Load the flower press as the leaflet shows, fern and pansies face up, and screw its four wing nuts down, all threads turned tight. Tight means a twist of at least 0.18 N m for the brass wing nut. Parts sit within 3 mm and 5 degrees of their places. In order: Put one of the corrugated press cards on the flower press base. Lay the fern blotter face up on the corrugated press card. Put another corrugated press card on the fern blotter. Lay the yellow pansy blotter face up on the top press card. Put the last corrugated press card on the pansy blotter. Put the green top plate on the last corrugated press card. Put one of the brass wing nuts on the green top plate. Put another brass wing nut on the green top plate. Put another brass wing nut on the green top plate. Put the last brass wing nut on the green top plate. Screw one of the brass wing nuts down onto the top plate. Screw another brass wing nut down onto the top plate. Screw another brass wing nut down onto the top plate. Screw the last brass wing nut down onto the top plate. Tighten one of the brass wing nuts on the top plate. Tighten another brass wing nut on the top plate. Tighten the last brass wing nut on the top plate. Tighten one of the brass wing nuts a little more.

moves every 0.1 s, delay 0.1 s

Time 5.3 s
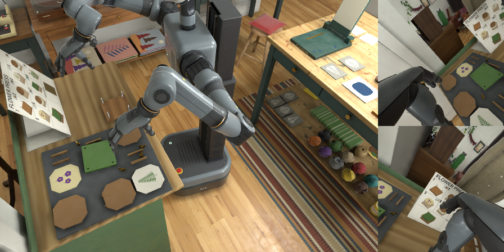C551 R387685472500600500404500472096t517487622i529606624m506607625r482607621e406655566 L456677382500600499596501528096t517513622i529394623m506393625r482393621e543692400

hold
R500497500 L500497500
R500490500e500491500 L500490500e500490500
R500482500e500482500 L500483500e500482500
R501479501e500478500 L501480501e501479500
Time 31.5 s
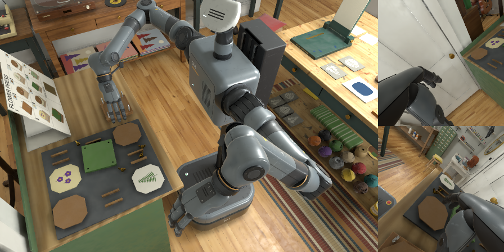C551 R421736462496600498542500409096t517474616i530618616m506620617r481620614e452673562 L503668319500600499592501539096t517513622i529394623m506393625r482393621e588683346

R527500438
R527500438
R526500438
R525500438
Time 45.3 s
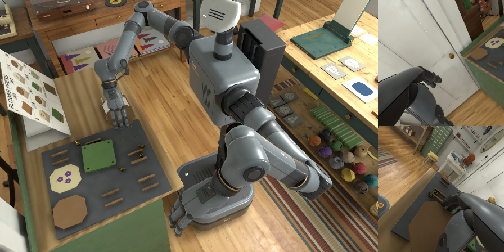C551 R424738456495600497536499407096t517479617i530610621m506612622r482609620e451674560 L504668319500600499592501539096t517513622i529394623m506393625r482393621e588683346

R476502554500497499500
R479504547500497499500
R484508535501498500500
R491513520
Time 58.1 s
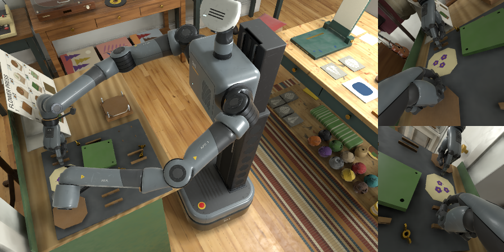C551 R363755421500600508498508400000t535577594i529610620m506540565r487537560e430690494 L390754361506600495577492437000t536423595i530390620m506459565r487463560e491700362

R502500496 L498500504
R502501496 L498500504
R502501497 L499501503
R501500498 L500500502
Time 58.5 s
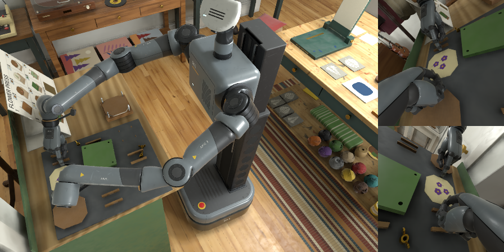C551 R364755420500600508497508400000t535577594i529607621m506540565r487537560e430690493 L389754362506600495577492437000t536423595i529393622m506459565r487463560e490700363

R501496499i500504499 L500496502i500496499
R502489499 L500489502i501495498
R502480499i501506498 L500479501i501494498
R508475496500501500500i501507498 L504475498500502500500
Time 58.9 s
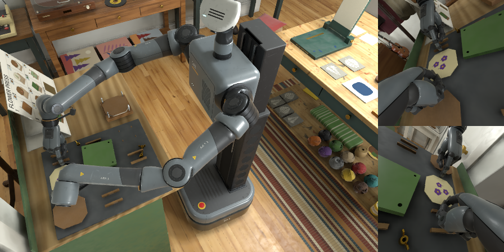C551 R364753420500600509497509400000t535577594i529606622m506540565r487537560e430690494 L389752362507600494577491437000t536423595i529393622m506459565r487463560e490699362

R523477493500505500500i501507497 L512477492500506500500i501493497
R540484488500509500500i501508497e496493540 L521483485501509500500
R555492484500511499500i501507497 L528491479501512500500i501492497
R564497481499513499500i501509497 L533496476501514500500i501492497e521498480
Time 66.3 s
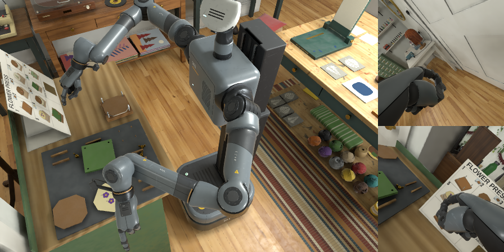C551 R376722472500600499421500439000t535577594i530610620m506540565r487537560e450668559 L450734330505600499479502598000t536423595i530390621m506459565r487463560e531694337

Lt499514515i501495497m500499510r500500503
Lt495552531i501488492m500485535r500497524
Lt487589524i502487491m500448550r498467551
Lt484593503i502486489m500414533r494426548
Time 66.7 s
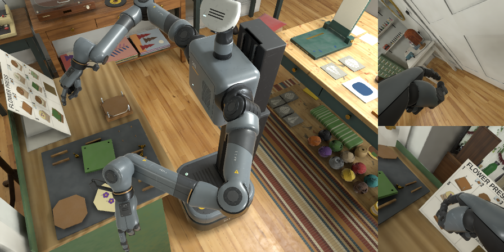C551 R376722472500600500421500439000t535577594i530610620m506540565r487537560e450668559 L450734330505600500479502598000t535436609i530385618m506459576r487464565e531694337

Lt486569485i501490492m500426511r492411521
Lt492537481
Lm500484493r497470489
Lm500493496r499490494
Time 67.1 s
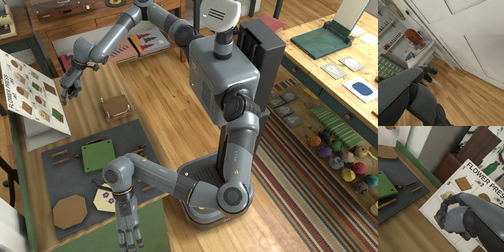C551 R376722472500600500421500439000t535577594i530610620m506540565r487537560e450668559 L450735330505600500479501598096t520526616i532372608m506379612r481388613e531694337

Lt499503498
Lm500498499 B499500497
B493500486
B485500467
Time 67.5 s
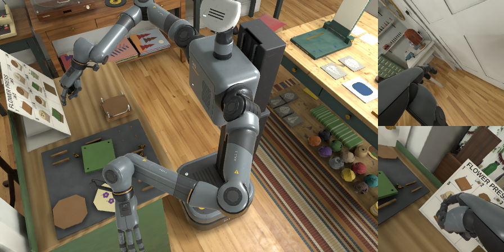C551 R376722472500600500421500439000t535577594i530610620m506540565r487537560e450668559 L450735330505600500479501598096t517536607i532371607m506370607r480370604e531694337

R502498504 L501498503t500501499 B478501449
B474502438
R502499504 L500497504 B473502438
B476501447
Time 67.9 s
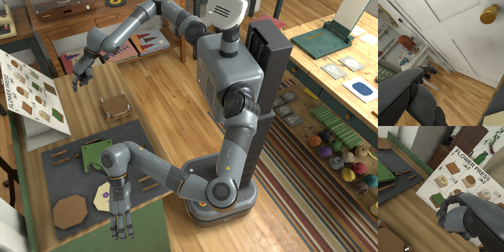C551 R386722497500600500414500450000t535577594i530610620m506540565r487537560e471667573 L441735346505600499492501600096t517537607i532371607m506369607r480369604e522694342

B482501462
L500502496 B490500480
R498501497 L500502496
R497501497
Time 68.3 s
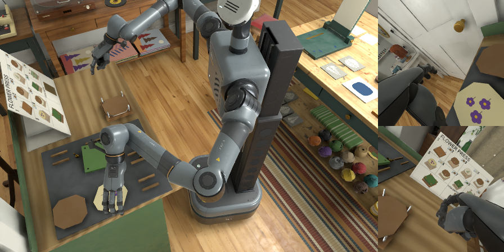C551 R400722519500600499408499461000t535577594i530610620m506540565r487537560e493667584 L435734363505600498505502600096t517537607i532371607m506369607r480369604e514694348

hold
R500500500
hold
hold
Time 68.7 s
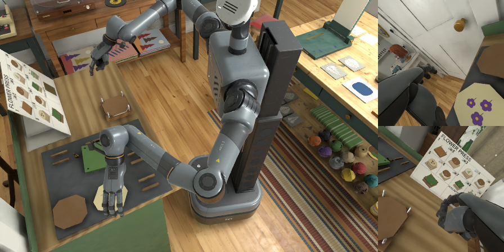C551 R398722517500600500408500460000t535577594i530610620m506540565r487537560e492668583 L435735361505600498504501600096t517537607i532371607m506369607r480369604e515694348

hold
hold
hold
L500500501m500501501
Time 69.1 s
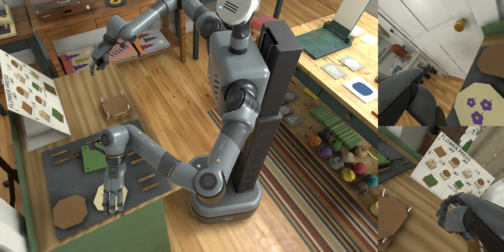C551 R399722517500600500408500460000t535577594i530610620m506540565r487537560e492668584 L435734361505600498504501600096t517537607i532371607m506369607r480369604e515694348

L496501506500501500500t500494504i499506505m500506506r501506505e495495501
L493504510500502500500t500491508i499511509m500511509r501511509e491492502
L492511510500503500500t500493507i500501501m500501500r501506505e492492502
L494518507t499491505i500506503m500504501r501506505e494495502
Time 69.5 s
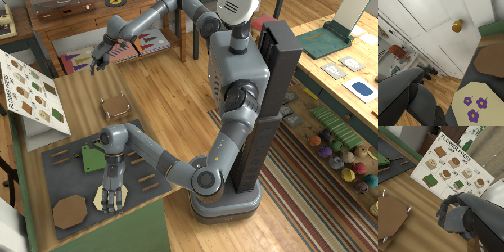C551 R399722517500600500408500460000t535577594i530610620m506540565r487537560e492668584 L433735364505600498506501600096t517533610i531375611m506374612r480374608e513692348

L497518504t500499501i500503502m500504503r500502502e498499501
L500514501t500498502i500504504m500503504r500503502
L501508500i500502502m500503503
Lt500498501
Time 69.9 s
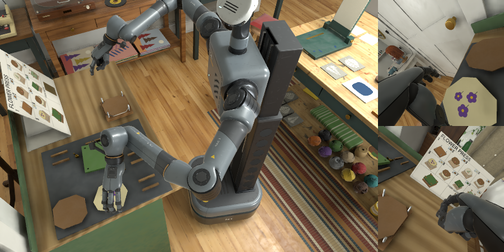C551 R399722518500600500408500460000t535577594i530610620m506540565r487537560e492668584 L431742366505600498507501600096t517527615i531380614m506379615r481380613e511692349

R500500499 Lt500489505i500506503m500504502
R500500500 Lt500500499i500499500m500501500
Lt500496502i500503502m500502501
Lt499491503i500507502m500504501
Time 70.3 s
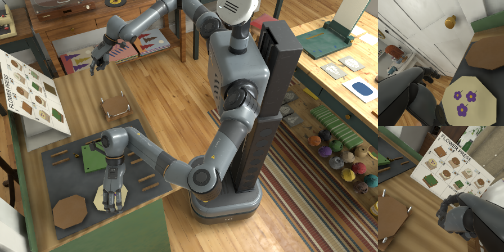C551 R399722517500600500408500460000t535577594i530610620m506540565r487537560e492668584 L431743366505600498507501600096t517520619i530383616m506381617r481381613e512692349

Lt500504498i500499500m500499500
L500500499
hold
Lm500499500
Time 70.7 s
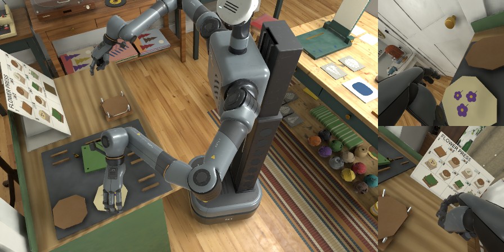C551 R399722517500600500408500460000t535577594i530610620m506540565r487537560e492668584 L431743366505600498507501600096t517522618i530383617m506381617r481381613e512692349

hold
hold
L493506502500501500500
L486513503
L483517504501502500500
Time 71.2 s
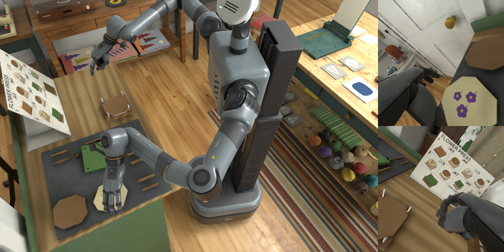C551 R399722517500600500408500460000t535577594i530610620m506540565r487537560e492668584 L431743365505600498508501600096t517526616i530381616m506380617r481381613e511692350

L484517504501502501500
L490515503
L495513502
L499510500
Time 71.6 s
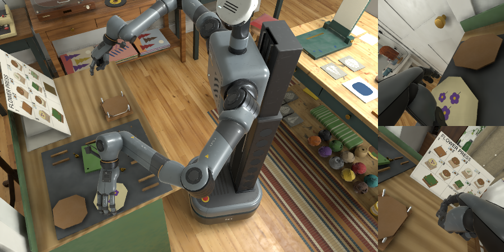C551 R399722517500600500408500460000t535577594i530610620m506540565r487537560e492668584 L424751367505600499510500599096t517526616i530381616m506380617r481381613e507696353

L500508500
hold
hold
hold
